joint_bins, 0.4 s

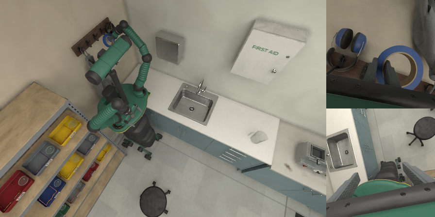R joints 86 41 143 83 -31 111 -133, 322 -180 1650, 21 19 -96, -1 -98 -20, 110. L joints 64 35 -130 67 -148 -83 11, -298 400 1750, -74 1 -67, 6 -99 -9, 18. Torso joints 935. Base. Camera 729 -506 2669, -23 42 -88, 89 45 -2

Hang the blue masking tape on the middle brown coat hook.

128 128 128 128 128 128 128 255 143 114 139 100 125 119 123 0 128 128 128 128
